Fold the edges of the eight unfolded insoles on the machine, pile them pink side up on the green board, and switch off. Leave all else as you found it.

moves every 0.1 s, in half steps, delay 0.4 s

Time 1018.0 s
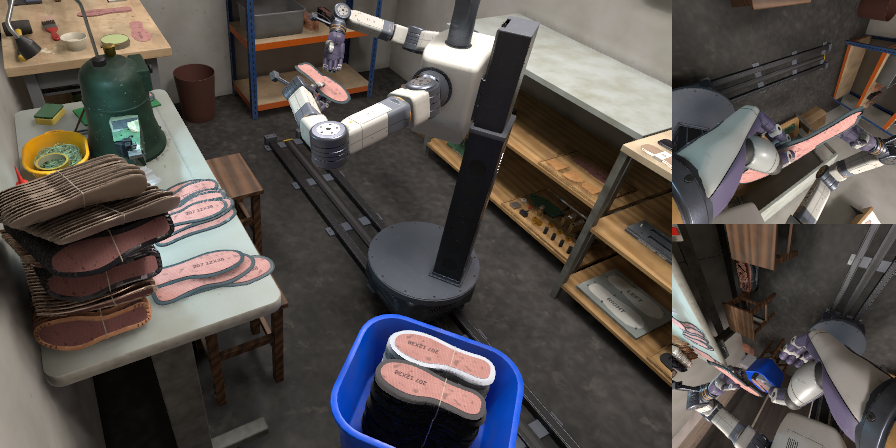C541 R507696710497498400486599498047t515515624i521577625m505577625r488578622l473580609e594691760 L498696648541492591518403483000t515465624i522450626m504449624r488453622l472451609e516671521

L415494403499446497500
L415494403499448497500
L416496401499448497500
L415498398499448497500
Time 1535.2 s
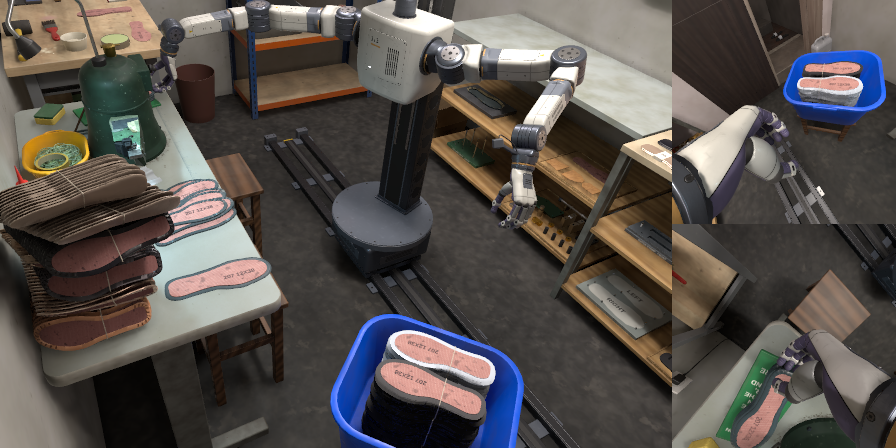C541 R342725699427556462546582534021t515529624i521564625m503565625r488565622l472567609e440670740 L632717519469595498474493596040t515481624i521426625m504426625r488425622l473424610e682647613

R602462518488496511500 L576480518483506475500e511504553
R609476515485494514500 L529492508e505506521
R612484514484492516500 L503500499e501502503
R612484512484492516500 Le501500498
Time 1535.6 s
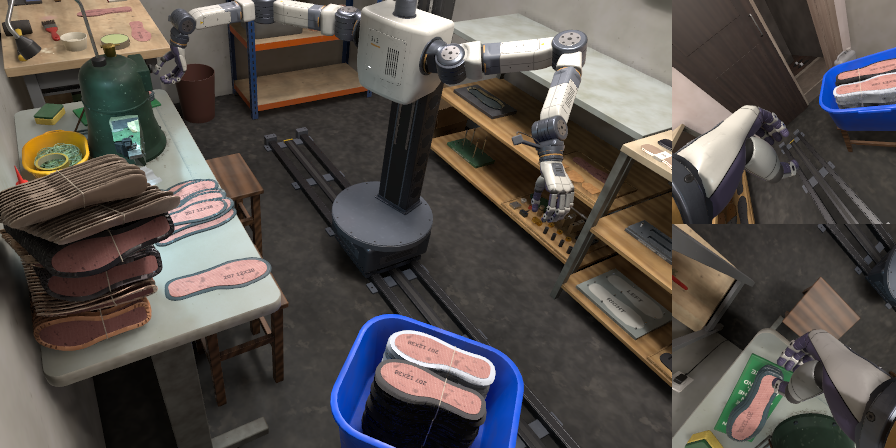C541 R353715703426555462545583533021t515529624i521564625m503565625r488565622l472567609e445667756 L659711519494597477480522596040t515481624i521426625m504426625r488425622l473424610e685641627

R614482514481494517500
R608484512482494515500
R573492509488496509500
R531498502
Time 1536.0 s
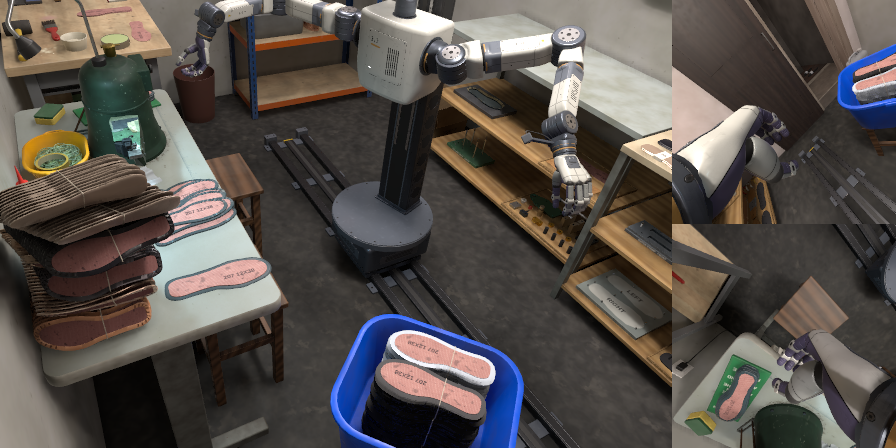C541 R377708706422543454534590525021t515529624i521564625m503565625r488565622l472567609e462665782 L669708521504595470486531594040t515481624i521426625m504426625r488425622l473424610e687641633

hold
hold
R500500500500498500500
hold
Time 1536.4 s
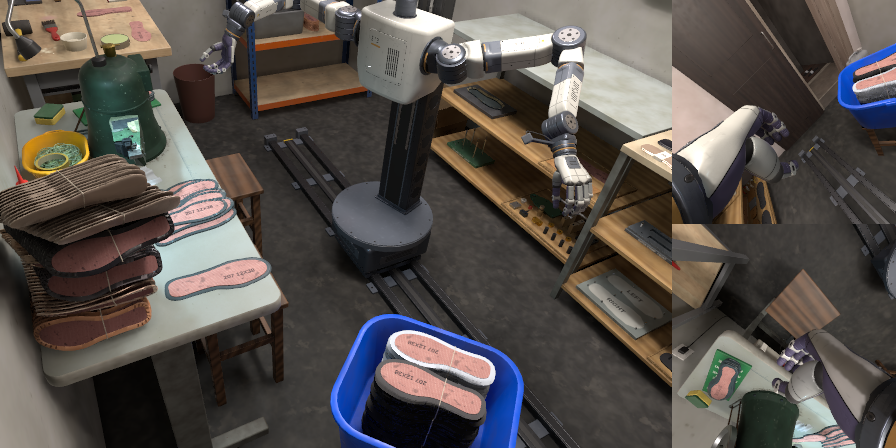C541 R395705708420531448526595517021t515529624i521564625m503565625r488565622l472567609e474664792 L669708521504595470485531594040t515481624i521426625m504426625r488425622l473424610e687642633

hold
R498500499
hold
hold
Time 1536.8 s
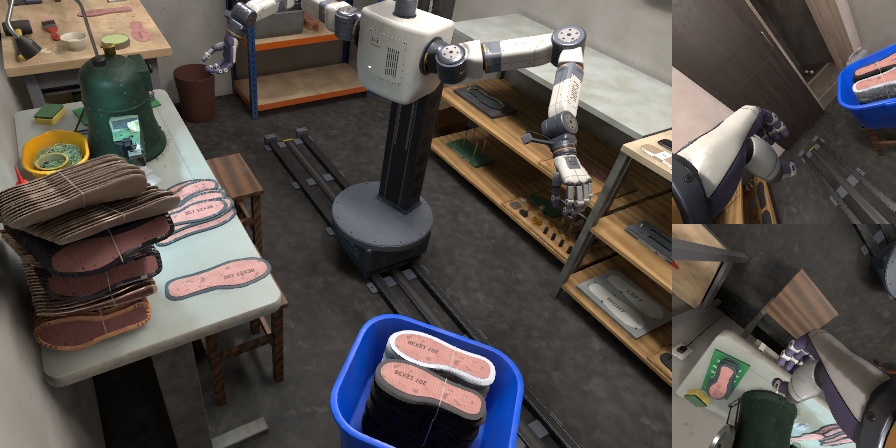C541 R395705708421531447526595517021t515529624i521564625m503565625r488565622l472567609e474664792 L669708521504595470486530594040t515481624i521426625m504426625r488425622l473424610e687641633

hold
hold
hold
hold
